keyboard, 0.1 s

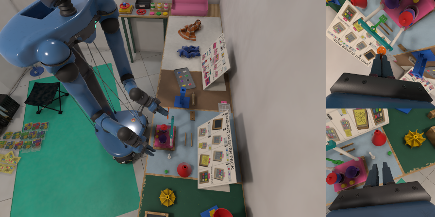R -94 1037 362, 61 77 -20, -31 0 -95, 16. L -10 934 575, 74 66 -17, -19 44 88, 7. Base. Camera 1191, -2 84 55, 100 3 0

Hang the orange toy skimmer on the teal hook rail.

L> a11 f16 s9 i5 e3 l2 x7
